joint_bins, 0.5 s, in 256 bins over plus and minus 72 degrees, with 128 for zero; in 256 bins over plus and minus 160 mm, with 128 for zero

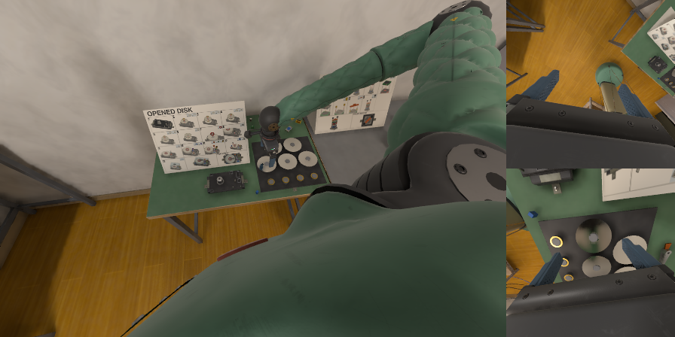R joints 95 68 -131 130 -114 61 -7, 503 -347 107, 0 0 -100, 96 -27 0, 110. L joints 160 78 -134 118 113 -106 38, 549 499 642, 0 0 -100, 0 -100 0, 110. Torso joints 871. Base. Head -32 58. Camera 119 -35 770, 45 -28 -85, -52 -85 0

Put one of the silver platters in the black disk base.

113 127 138 124 122 128 138 255 128 128 128 128 128 128 128 255 128 128 128 128 128 128
